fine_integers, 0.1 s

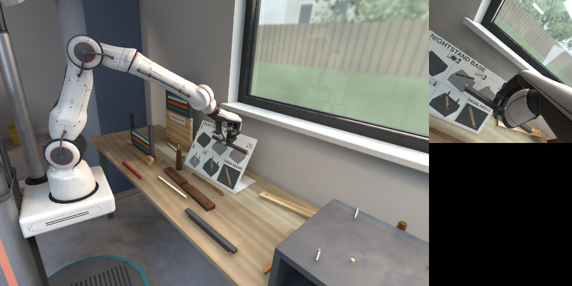R 715 -100 1040, 18 0 -98, 98 11 18, 8, tips 22 51 176, 34 81 178, 9 81 178, -14 61 79, -31 59 72. Base. Camera 71 -948 1461, 52 77 -38, 84 -54 5
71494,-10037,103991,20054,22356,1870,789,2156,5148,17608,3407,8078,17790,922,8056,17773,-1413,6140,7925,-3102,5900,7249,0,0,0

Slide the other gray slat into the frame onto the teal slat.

70003,-5172,105934,19943,22400,2027,0,2343,7341,16850,3190,6979,17449,841,7003,17277,-1458,6120,7908,-3020,5877,7306,8,11,2
